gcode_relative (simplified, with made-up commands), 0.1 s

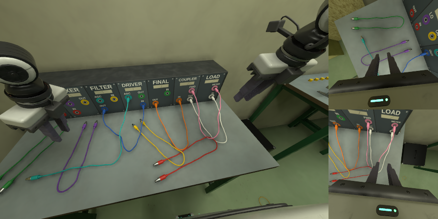R 428 -344 216, 29 0 -96, 0 -100 0, 30. L 410 323 139, 6 29 -96, 98 -21 0, 30. Base. Head -8 45. Camera 150 -11 472, 70 -9 -71, -13 -99 0

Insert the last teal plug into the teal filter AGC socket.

T2 G91 G1 X-12.4 Y17.1 Z-3.9 A0.0 B-0.1 C1.5 S29.7
